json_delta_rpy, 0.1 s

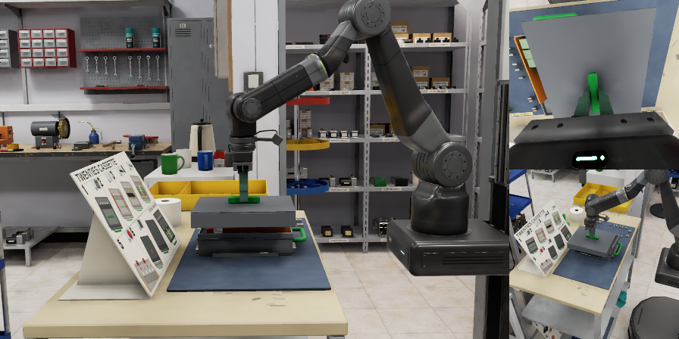R 581 71 160, 0 0 -100, 0 100 0, 16. Base. Camera 550 1384 413, 0 -99 -14, -100 0 -1

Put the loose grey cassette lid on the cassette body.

{"arm": {"position": {"x": -0.3, "y": -19.6, "z": -1.9}, "grip": 0.00}}
